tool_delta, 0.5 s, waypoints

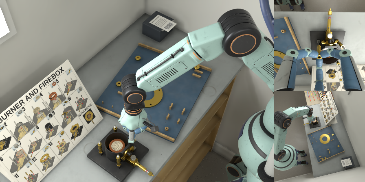R -16 1097 676, -1 100 -3, -93 -2 -38, 7, tips 0 -12 131, 10 5 132, -10 6 132. Base. Camera 1229, 0 78 62, 100 0 0

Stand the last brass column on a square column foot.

R500499523500500500493t500505497i492496494m508496494
